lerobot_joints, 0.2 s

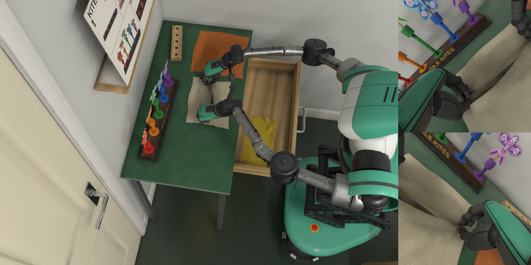R joints 70 49 -50 76 57 -60 14, 685 -324 774, -1 0 -100, 100 10 -1, 0, tips 17 50 119, 23 65 124, 6 66 123, -10 40 61, -21 40 55. L joints 96 -9 -93 46 54 -60 59, 676 -130 774, 1 0 -100, -99 11 -1, 0, tips 17 -45 121, 23 -58 124, 6 -55 123, -10 -43 56, -22 -42 51. Torso joints 148. Base. Camera 542 682 2293, 9 -44 -89, -99 -17 -2
{"right_j1.pos": 69.7, "right_j2.pos": 48.6, "right_j3.pos": -49.8, "right_j4.pos": 75.8, "right_j5.pos": 57.2, "right_j6.pos": -60.4, "right_j7.pos": 14.2, "right_grip.pos": 0, "right_thumb_x.pos": 16.7, "right_thumb_y.pos": 50.3, "right_thumb_z.pos": 119.3, "right_index_x.pos": 23.2, "right_index_y.pos": 65.5, "right_index_z.pos": 124.2, "right_middle_x.pos": 6.5, "right_middle_y.pos": 65.9, "right_middle_z.pos": 123.2, "right_ring_x.pos": -9.6, "right_ring_y.pos": 40.4, "right_ring_z.pos": 60.8, "right_little_x.pos": -20.7, "right_little_y.pos": 40.4, "right_little_z.pos": 54.9, "left_j1.pos": 96.5, "left_j2.pos": -9.1, "left_j3.pos": -93.5, "left_j4.pos": 45.7, "left_j5.pos": 53.6, "left_j6.pos": -60.2, "left_j7.pos": 59.2, "left_grip.pos": 0, "left_thumb_x.pos": 16.6, "left_thumb_y.pos": -44.7, "left_thumb_z.pos": 120.6, "left_index_x.pos": 23.1, "left_index_y.pos": -57.9, "left_index_z.pos": 124.5, "left_middle_x.pos": 6.2, "left_middle_y.pos": -55.3, "left_middle_z.pos": 123.5, "left_ring_x.pos": -10.0, "left_ring_y.pos": -43.2, "left_ring_z.pos": 55.8, "left_little_x.pos": -21.8, "left_little_y.pos": -41.7, "left_little_z.pos": 51.1, "t1.pos": 147.7, "forward.pos": 0.0, "left.pos": 0.0, "turn_left.pos": 0.0}

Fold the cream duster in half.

{"right_j1.pos": 69.8, "right_j2.pos": 48.4, "right_j3.pos": -49.9, "right_j4.pos": 75.5, "right_j5.pos": 57.3, "right_j6.pos": -60.7, "right_j7.pos": 14.0, "right_grip.pos": 0, "right_thumb_x.pos": 16.7, "right_thumb_y.pos": 54.8, "right_thumb_z.pos": 117.8, "right_index_x.pos": 22.1, "right_index_y.pos": 58.0, "right_index_z.pos": 123.1, "right_middle_x.pos": 5.5, "right_middle_y.pos": 62.4, "right_middle_z.pos": 122.7, "right_ring_x.pos": -9.6, "right_ring_y.pos": 40.4, "right_ring_z.pos": 58.5, "right_little_x.pos": -20.9, "right_little_y.pos": 40.6, "right_little_z.pos": 53.6, "left_j1.pos": 96.2, "left_j2.pos": -9.4, "left_j3.pos": -93.5, "left_j4.pos": 45.1, "left_j5.pos": 53.9, "left_j6.pos": -60.3, "left_j7.pos": 58.7, "left_grip.pos": 0, "left_thumb_x.pos": 17.1, "left_thumb_y.pos": -53.1, "left_thumb_z.pos": 117.6, "left_index_x.pos": 21.8, "left_index_y.pos": -49.9, "left_index_z.pos": 122.0, "left_middle_x.pos": 5.9, "left_middle_y.pos": -48.5, "left_middle_z.pos": 120.5, "left_ring_x.pos": -10.1, "left_ring_y.pos": -43.5, "left_ring_z.pos": 55.6, "left_little_x.pos": -21.1, "left_little_y.pos": -40.8, "left_little_z.pos": 51.9, "t1.pos": 147.2, "forward.pos": 0.0, "left.pos": 0.0, "turn_left.pos": 0.0}
